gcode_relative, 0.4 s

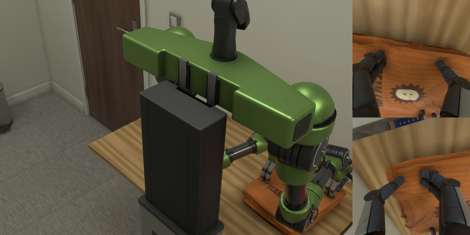R 604 -157 863, 0 1 -100, -99 14 0, 31, tips 0 -23 146, 12 24 147, -12 25 147. L 514 78 862, 0 0 -100, 100 0 0, 105, tips 0 62 145, 12 -61 146, -12 -60 146. Base. Camera -715 -625 2109, 56 60 -58, 73 -68 0

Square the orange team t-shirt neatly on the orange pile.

T1 G91 G1 X0.0 Y0.0 Z0.0 A0.0 B0.0 C0.0 S30.7
T1 M100 (thumb) 0.0 -1.9 0.1
T1 M100 (index) 0.0 -0.9 0.0
T1 M100 (middle) 0.0 -2.6 -0.5
T2 G91 G1 X0.0 Y0.0 Z0.0 A0.0 B0.0 C0.0 S101.7
